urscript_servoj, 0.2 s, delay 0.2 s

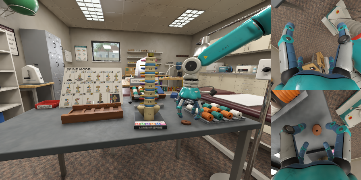R joints 100 83 -122 99 -74 55 115, 446 -454 49, 0 0 -100, -1 100 0, 70, tips 0 -42 123, 41 0 123, 0 41 123, -41 0 123. L joints 98 77 -57 119 -62 104 -20, 361 259 308, 0 0 -100, 0 -100 0, 126, tips 0 73 123, 73 0 123, 0 -73 123, -73 0 123. Torso joints 341. Base. Head -27 11. Camera 161 -42 246, 88 -44 -19, -45 -89 0
servoj([1.7471, 1.4410, -2.1220, 1.7253, -1.2919, 0.9633, 2.0079]) # right
rq_move(114) # right
set_thumb([0.000, -0.042, 0.123]) # right
set_index([0.041, 0.000, 0.123]) # right
set_middle([0.000, 0.041, 0.123]) # right
set_ring([-0.041, 0.000, 0.123]) # right
servoj([1.7030, 1.3368, -0.9971, 2.0766, -1.0809, 1.8146, -0.3551]) # left
rq_move(0) # left
set_thumb([0.000, 0.073, 0.123]) # left
set_index([0.073, 0.000, 0.123]) # left
set_middle([0.000, -0.073, 0.123]) # left
set_ring([-0.073, 0.000, 0.123]) # left
set_torso([0.341])
set_base([0.000, 0.000, 0.0000])
set_head([-0.4659, 0.1928])

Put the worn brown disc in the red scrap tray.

servoj([1.7442, 1.4150, -2.1605, 1.7231, -1.2905, 0.9178, 2.0090]) # right
rq_move(134) # right
set_thumb([0.000, -0.037, 0.123]) # right
set_index([0.036, 0.000, 0.123]) # right
set_middle([0.000, 0.036, 0.123]) # right
set_ring([-0.036, 0.000, 0.123]) # right
servoj([1.7010, 1.3369, -0.9979, 2.0771, -1.0824, 1.8133, -0.3560]) # left
set_base([0.000, 0.000, -0.0002])
set_head([-0.4657, 0.1945])
